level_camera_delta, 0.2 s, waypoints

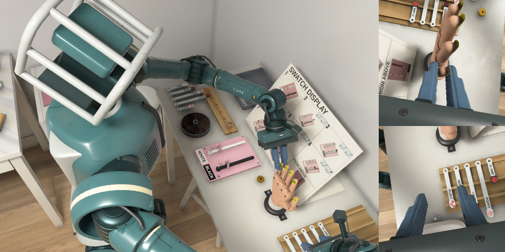R 337 957 368, -19 84 50, 93 0 36, 44. L 285 951 614, 19 82 -53, -95 1 -32, 13. Base. Camera 1930, 0 78 63, 100 0 0

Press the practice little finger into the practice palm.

R501501500500500500500 L499512500501500501487 B500500500
